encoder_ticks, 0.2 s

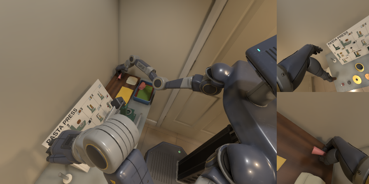R joints 18 62 35 31 -8 -57 -39, 685 -452 812, 0 0 -100, 100 -6 0, 0, tips 15 34 124, 17 52 126, 7 43 74, -10 40 66, -22 39 60. L joints 50 95 -45 84 69 -103 25, 537 292 1186, 0 0 -100, -100 0 0, 96, tips 15 12 123, 21 -106 124, 4 -106 125, -13 -107 122, -28 -104 102. Torso joints 548. Base. Camera 387 378 1603, 8 -66 -74, -96 -26 12
2252,2752,2451,2403,1953,1395,1608,0,15,34,124,17,52,126,7,43,74,-10,40,66,-22,39,60,2618,3130,1539,3007,2836,875,2338,96,15,12,123,21,-106,124,4,-106,125,-13,-107,122,-28,-104,102,548,0,0,2048

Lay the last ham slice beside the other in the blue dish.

2244,2759,2446,2436,1950,1360,1617,0,15,39,124,18,47,125,7,43,74,-10,40,66,-22,39,59,2618,3130,1539,3007,2836,875,2338,96,15,12,123,21,-106,124,4,-106,125,-13,-107,122,-28,-104,102,548,0,0,2048
